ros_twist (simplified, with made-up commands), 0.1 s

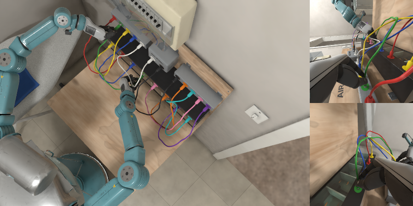R 688 40 132, 77 -6 -63, 4 100 -5, 0, tips 14 40 125, 16 57 126, 7 44 68. L 748 248 268, 78 -10 -62, 4 99 -10, 0, tips 15 -39 125, 16 -56 127, 7 -44 68. Base. Camera 440 -329 1486, 17 17 -97, 72 -70 0

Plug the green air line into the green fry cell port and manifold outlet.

right_twist: {linear: {x: 0.000, y: 0.000, z: 0.000}, angular: {x: 0.00, y: 0.00, z: 0.00}}
right_gripper: {position: 0.000}
right_thumb: {thumb_x: 0.000, thumb_y: 0.000, thumb_z: 0.000}
right_index: {index_x: 0.000, index_y: 0.000, index_z: 0.000}
right_middle: {middle_x: 0.000, middle_y: 0.000, middle_z: 0.000}
left_twist: {linear: {x: 0.000, y: 0.000, z: 0.000}, angular: {x: 0.00, y: 0.00, z: 0.00}}
left_gripper: {position: 0.000}
left_thumb: {thumb_x: 0.000, thumb_y: 0.000, thumb_z: 0.000}
left_index: {index_x: 0.000, index_y: 0.000, index_z: 0.000}
left_middle: {middle_x: 0.000, middle_y: 0.000, middle_z: 0.000}
cmd_vel: {linear: {x: 0.000, y: 0.000}, angular: {z: 0.00}}
